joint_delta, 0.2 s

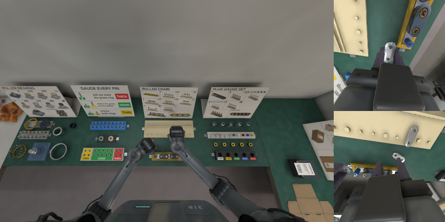R joints -2 5 -45 96 44 -96 -18, 322 -58 114, -5 -2 -100, 32 -95 0, 41. L joints -18 11 -26 107 -25 -86 -38, 263 104 93, 0 -1 -100, -100 0 0, 28. Torso joints 642. Base. Head 0 69. Camera 216 0 949, 36 0 -93, 0 -100 0

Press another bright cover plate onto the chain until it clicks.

R509471580446528520532500 L507499487495505499508472 B500500500
